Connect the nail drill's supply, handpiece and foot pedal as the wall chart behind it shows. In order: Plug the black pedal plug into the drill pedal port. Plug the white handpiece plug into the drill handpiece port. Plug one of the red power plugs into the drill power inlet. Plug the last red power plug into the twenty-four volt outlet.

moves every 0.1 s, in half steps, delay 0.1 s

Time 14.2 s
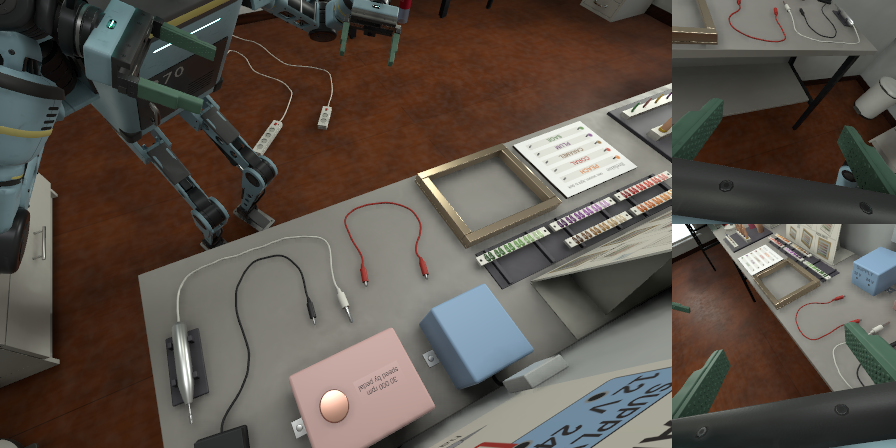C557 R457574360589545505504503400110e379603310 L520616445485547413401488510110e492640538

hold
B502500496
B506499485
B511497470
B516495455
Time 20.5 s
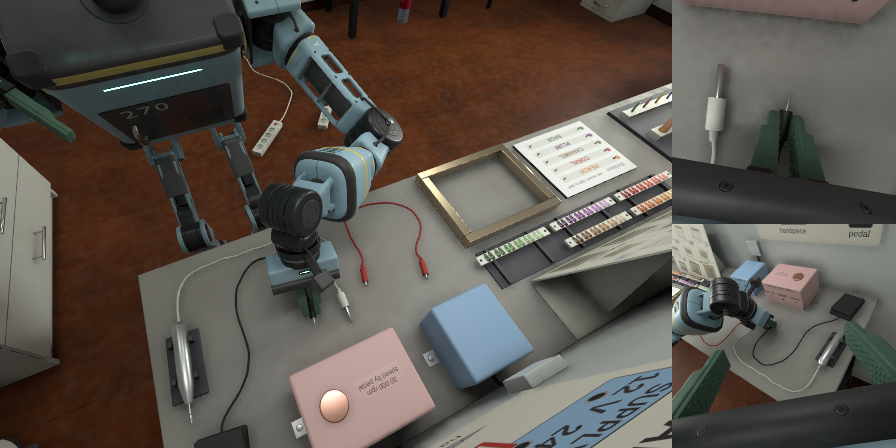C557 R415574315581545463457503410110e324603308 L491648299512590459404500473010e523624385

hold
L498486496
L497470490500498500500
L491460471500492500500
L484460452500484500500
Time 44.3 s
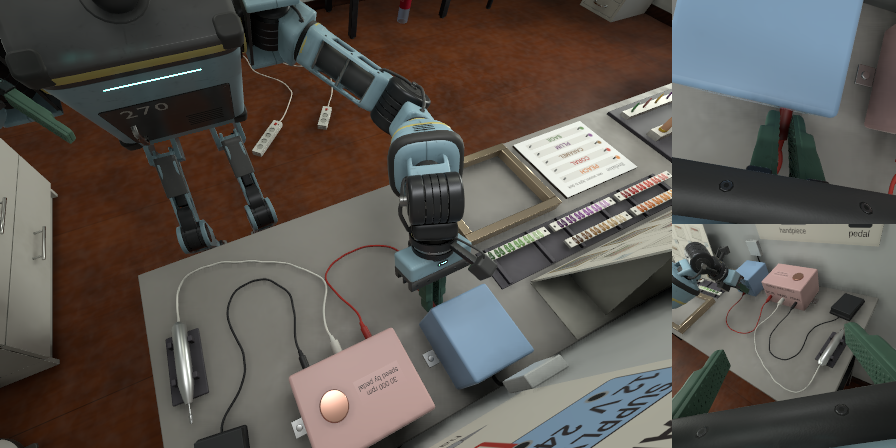C557 R415574315581545463457503410110e324603308 L543641299518590461409500458010e536613396

hold
L500500500
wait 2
L498486505
L494470512500500500508
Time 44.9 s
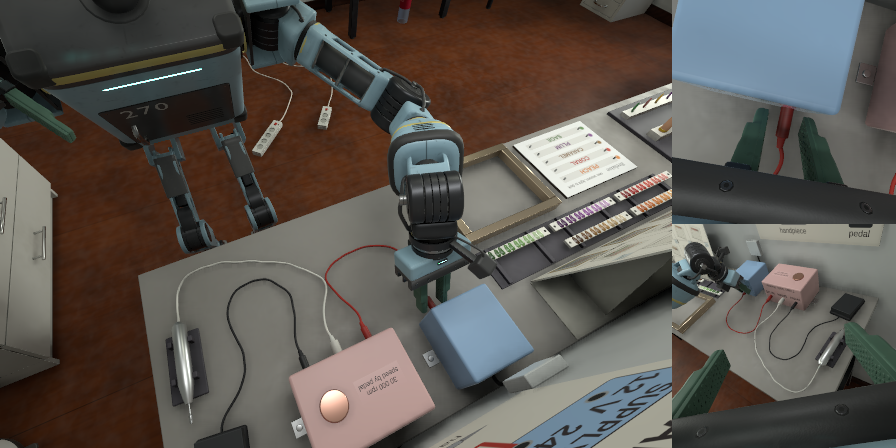C557 R415574315581545463457503410110e324603308 L543641300518590461409500458030e536613397

L487448524
L481432535500500500526
L479420543497500499500
L476420547495500498537
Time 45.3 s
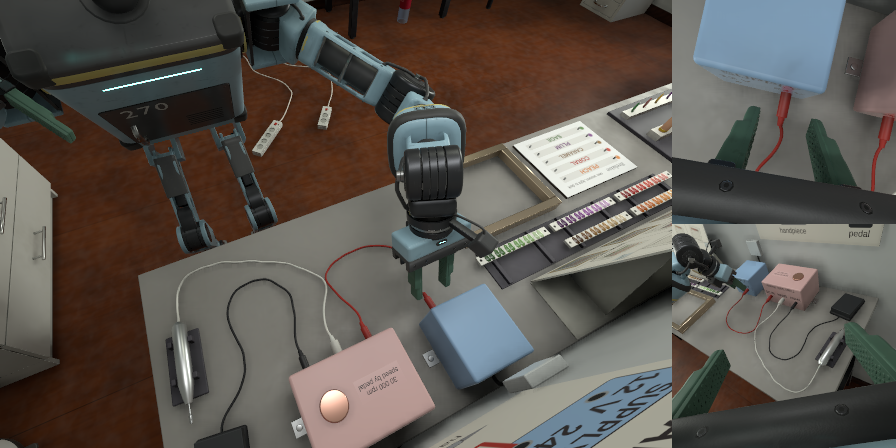C557 R415574315581545463457503410110e324603308 L541630305518590460409500458053e539610399

L475424550495500498500
L477428549496500497521
L482444537497502499500
L489464523
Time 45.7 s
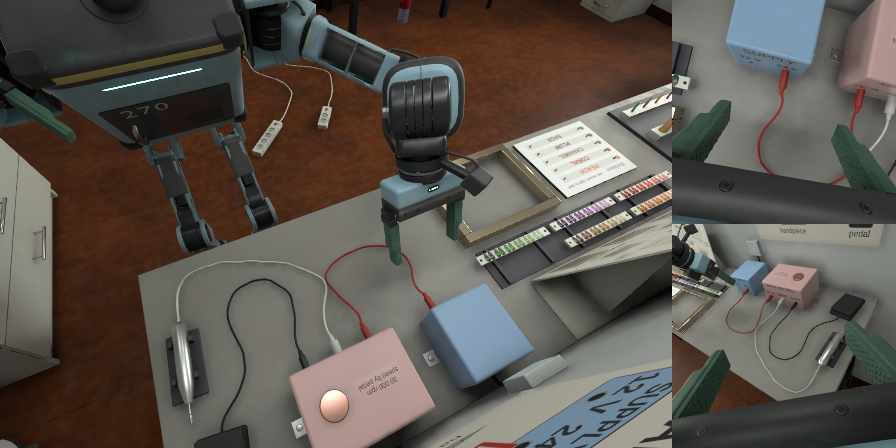C557 R415574315581545463457503410110e324603308 L536614316521588457409500458099e543605405

L496484511500500500500
hold
hold
hold
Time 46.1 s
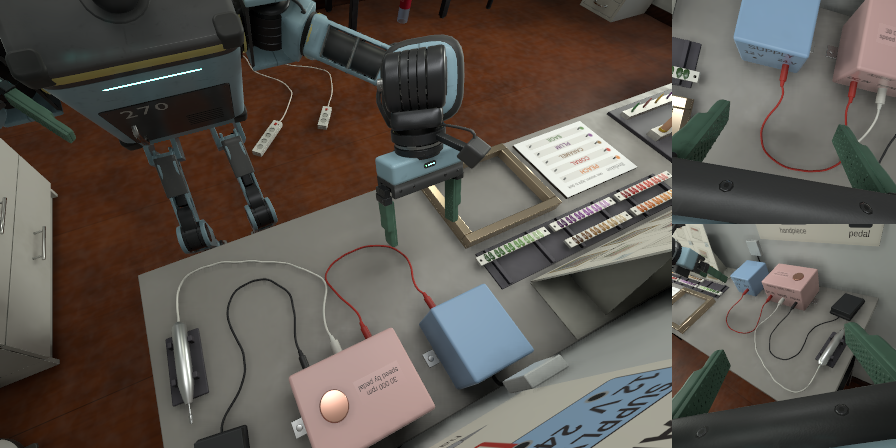C557 R415574315581545463457503410110e324603308 L535609319520587456409500458099e543603406

hold
hold
hold
hold
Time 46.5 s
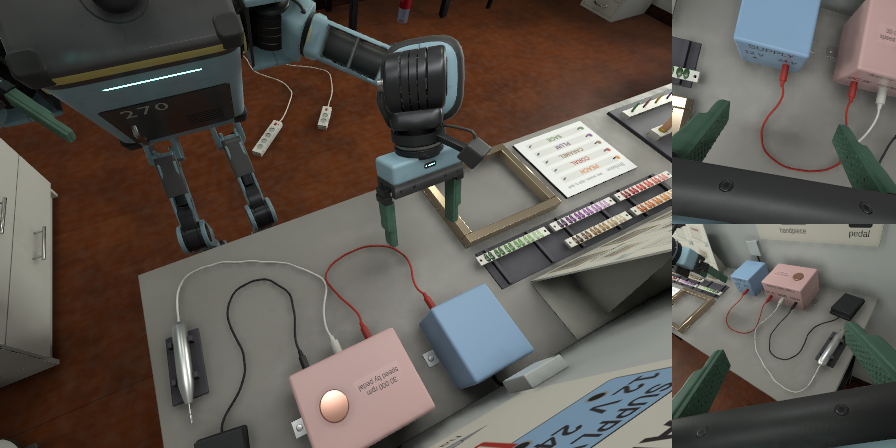C557 R415574315581545463457503410110e324603308 L535609319520587456409500458099e543603406

hold
hold
hold
hold
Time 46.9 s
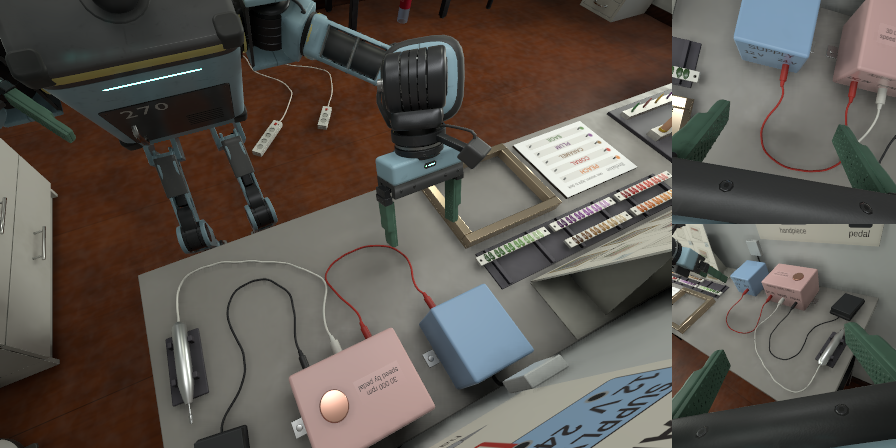C557 R415574315581545463457503410110e324603308 L535609319520587456409500458099e543603406

done
